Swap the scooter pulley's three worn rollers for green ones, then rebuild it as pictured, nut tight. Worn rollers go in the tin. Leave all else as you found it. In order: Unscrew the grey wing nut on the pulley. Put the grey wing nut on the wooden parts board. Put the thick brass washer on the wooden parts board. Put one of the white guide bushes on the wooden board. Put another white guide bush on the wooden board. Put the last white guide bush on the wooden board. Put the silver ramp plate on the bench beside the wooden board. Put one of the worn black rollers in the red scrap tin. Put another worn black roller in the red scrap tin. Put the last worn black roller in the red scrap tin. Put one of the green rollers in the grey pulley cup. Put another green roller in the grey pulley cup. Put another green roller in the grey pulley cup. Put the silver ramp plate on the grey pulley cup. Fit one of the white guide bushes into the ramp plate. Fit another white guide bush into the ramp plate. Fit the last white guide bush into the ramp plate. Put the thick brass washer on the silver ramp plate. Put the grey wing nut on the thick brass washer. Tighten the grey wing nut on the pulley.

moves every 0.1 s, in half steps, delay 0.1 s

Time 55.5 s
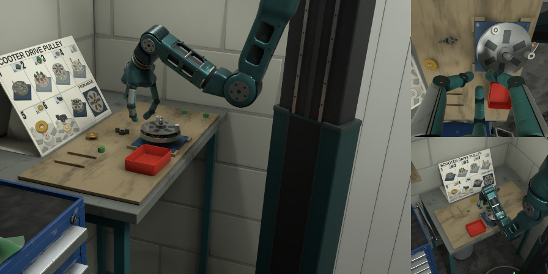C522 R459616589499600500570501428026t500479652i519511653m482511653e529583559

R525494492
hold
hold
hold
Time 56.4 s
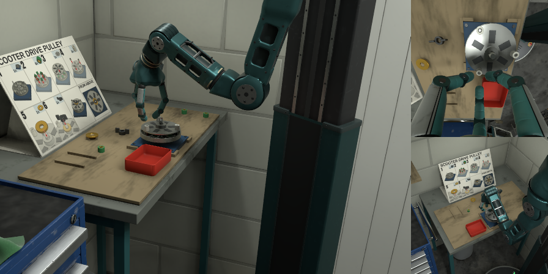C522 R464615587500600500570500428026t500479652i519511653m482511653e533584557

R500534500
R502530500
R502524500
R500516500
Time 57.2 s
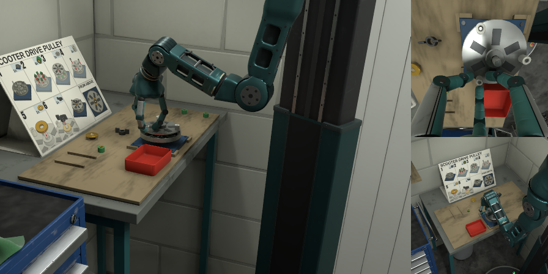C522 R463624588500600500570500428026t500479652i519511653m482511653e536585557

Rt500508500i492496500m508496500
Rt500505500i497498499m503498499
Rt500504498i494496497m506496497
Rt500501500i498499500m502499500
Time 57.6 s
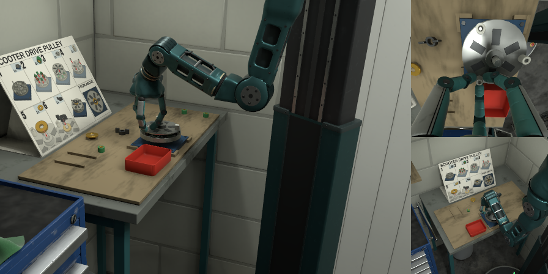C522 R463624588500600500570500428013t500485651i513507651m488507651e536585557

Rt500503501i497498501m503498501
Ri502501501m498501501
hold
Rt500503498i494497497m506497497
Rt500507495i489494494m512493494
Rt500510494i485492492m515491492
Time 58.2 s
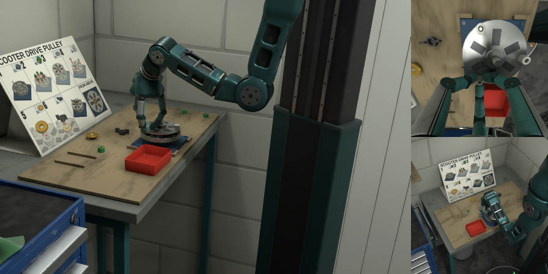C522 R463624588500600500570500428012t500487653i513507652m487507652e536585557

R500494500i487493493m513492493
R500472500
R501450504500502502500
R502452523500514500500
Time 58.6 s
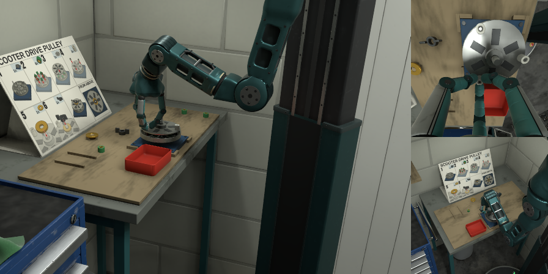C522 R463622588500600500570500428008t500487652i511506651m489506652e536585557

R504464549500530500500t500507496i490494494m510494494
R506486576500548500500t500506497i492495496m508495495
R507508595500560498500i492495496m508495495
R507526603500566498500i492494495m509494495
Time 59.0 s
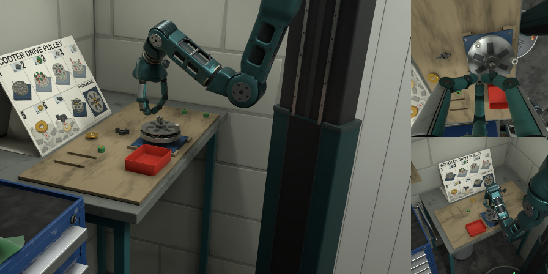C522 R464615597499600500553500415009t500487652i511506651m489506652e530583560

R507540601500566500500t500507496i490493494m510493494
R509556595502562500500t500508496i489492493m511492493
R507566584502554499500t500509496i488492493m512492493
R504568557502538500500i488492493m512492493
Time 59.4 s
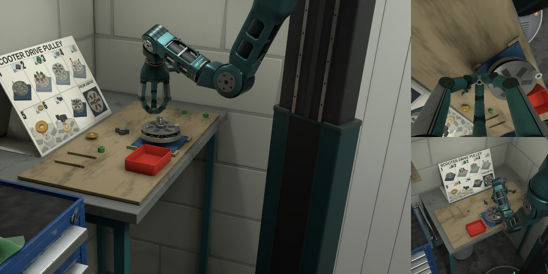C522 R466623619500600499507499400008t500487651i511506651m489506652e522580569

R501560529502520500500i488492493m512492493
R501548511i489492493m512492493
R502534500i489491493m512492493
R500520498502500500500t500507496i491492494m510493494
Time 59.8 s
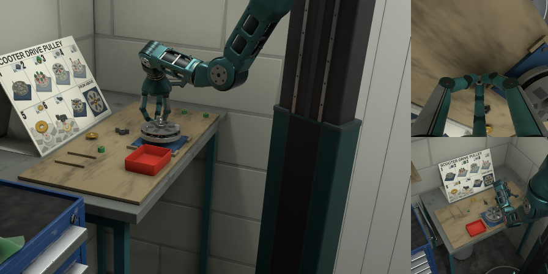C522 R466636628500600499488499401008t500487652i511506651m489506652e519578573

Rt500505498i493493496m507494496
Ri493493496m507494496
Ri493493496m507493496
Rt500504498i494495497m506495497
